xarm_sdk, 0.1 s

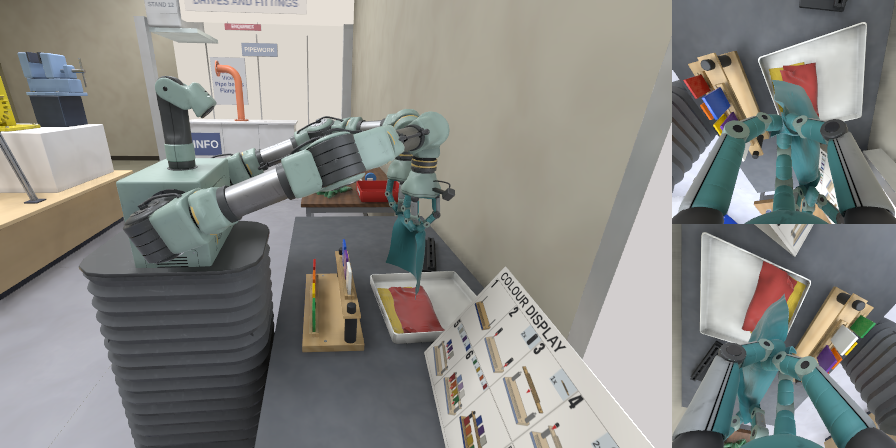R 609 -76 302, 0 1 -100, -99 13 0, 10, tips 0 -7 142, -18 -10 133, -8 7 142. L 609 78 302, 0 0 -100, 97 26 0, 3, tips 0 10 146, 6 -5 144, -9 -5 144. Base. Camera 331 -830 617, 9 93 -37, 100 -9 1
right.set_servo_cartesian([608.9, -76.2, 301.8, 179.8, 0.4, -97.4])
right.set_gripper_position(58)
right.move_thumb(0.0, -7.0, 142.0)
right.move_index(-18.5, -10.3, 133.1)
right.move_middle(-7.6, 7.2, 141.6)
left.set_servo_cartesian([608.8, 78.3, 301.6, -179.9, 0.1, 104.9])
left.set_gripper_position(19)
left.move_thumb(0.0, 9.7, 145.5)
left.move_index(6.5, -5.0, 144.2)
left.move_middle(-9.5, -5.3, 144.0)
base.move(0.0, 0.0, 0.0)

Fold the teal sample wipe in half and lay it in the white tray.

right.set_servo_cartesian([604.9, -80.0, 283.7, 179.7, 0.4, -98.4])
right.set_gripper_position(0)
right.move_thumb(0.0, -1.6, 139.1)
right.move_index(-18.5, -10.6, 132.4)
right.move_middle(0.3, -0.7, 135.5)
left.set_servo_cartesian([601.7, 75.2, 283.5, -179.9, 0.1, 104.4])
left.set_gripper_position(0)
left.move_thumb(0.0, -1.0, 139.4)
left.move_index(-5.0, 2.8, 136.7)
left.move_middle(1.3, 0.9, 137.0)
base.move(0.0, 0.1, 0.0)
